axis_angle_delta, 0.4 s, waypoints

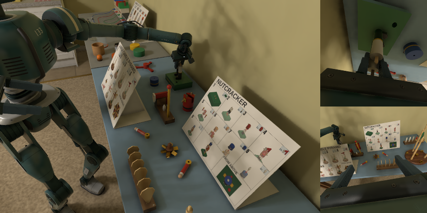R 378 -152 1155, 55 73 -41, 81 -58 6, 110. L 386 696 873, -29 26 -92, -64 -76 -1, 23. Base. Camera 876 -372 1474, -39 68 -62, 86 50 0

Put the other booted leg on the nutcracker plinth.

right position: 0.0 0.0 0.0
left position: -0.3 0.1 0.0; rotation: 0.03 0.56 -0.83 1.6; gripper: 1.0
base: 0.0 0.0 0.0
